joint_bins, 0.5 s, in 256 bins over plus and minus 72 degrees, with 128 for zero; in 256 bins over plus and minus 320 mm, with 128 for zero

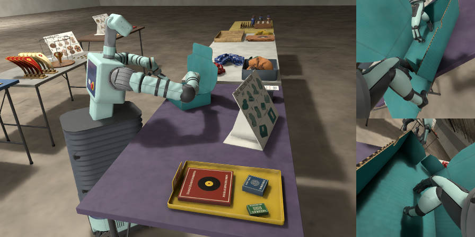R joints 73 51 -61 98 100 -61 2, 536 -66 15, 0 0 -100, 32 95 1, 48, tips 13 11 104, 18 70 106, 3 74 105. L joints 68 65 -57 132 78 -84 79, 454 124 52, -8 1 -100, -87 48 7, 38, tips 13 -5 96, 12 -74 97, 5 -37 63. Torso joints 153. Base. Camera -257 -1576 698, 38 82 -43, 89 -45 -6

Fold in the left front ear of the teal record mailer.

128 128 128 128 128 128 128 177 128 128 128 128 128 128 128 128 128 129 120 129 121 135 142 89 121 128 128 128 128 128 128 128 128 128 128 128 128 128
